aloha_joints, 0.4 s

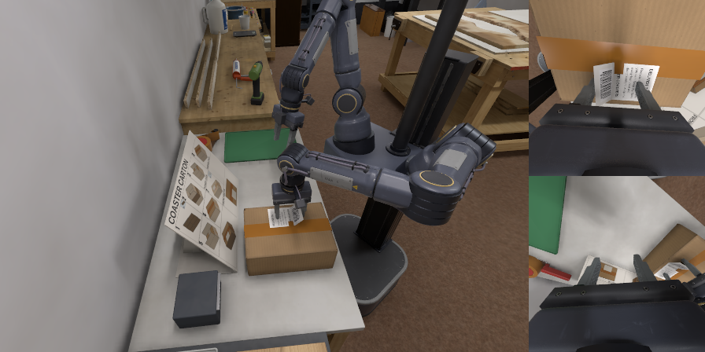R joints 61 0 60 129 -30 42 18, 347 -251 1043, 20 0 -98, 0 100 0, 60. L joints 4 78 63 80 -79 85 -53, 493 -49 937, 0 0 -100, 83 -56 0, 70. Torso joints 580. Base. Camera 873 329 1591, -44 -59 -68, -78 62 -3
[0.068, 1.364, 1.094, 1.391, -1.378, 1.478, -0.929, 0.63, 1.064, -0.006, 1.056, 2.260, -0.516, 0.732, 0.319, 0.54, 0.580, 0.000, 0.000, 0.000]

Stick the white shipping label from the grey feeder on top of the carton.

[0.068, 1.353, 1.123, 1.388, -1.370, 1.513, -0.931, 0.64, 1.064, -0.003, 1.056, 2.262, -0.522, 0.730, 0.324, 0.54, 0.581, 0.000, 0.000, 0.000]
